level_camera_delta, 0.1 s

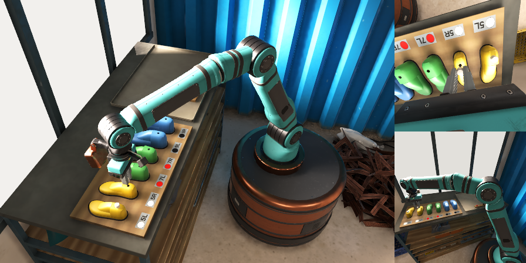R -229 921 720, 0 100 0, -28 0 -96, 14. Camera 1025, 1 70 72, 100 -1 0

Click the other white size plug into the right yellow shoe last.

R499508500500500500486
